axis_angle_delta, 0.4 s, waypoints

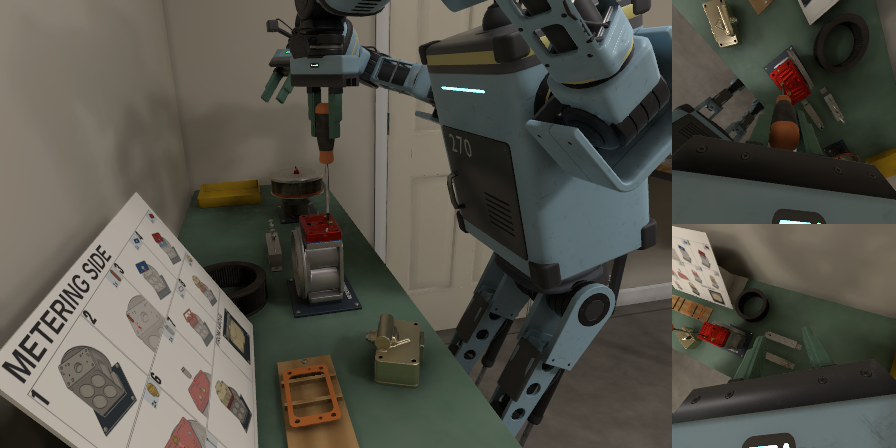R 471 -278 1213, 55 34 -77, 54 -84 0, 50. L 405 34 1172, 1 -1 -100, 67 -75 1, 29. Base. Camera 535 779 1276, -18 -92 -35, -98 20 -3

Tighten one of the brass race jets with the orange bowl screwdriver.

right position: 0.0 0.0 0.0
left position: -0.5 0.6 -0.2; rotation: 0.48 0.21 -0.85 0.3; gripper: 1.1
base: 0.0 0.0 0.0
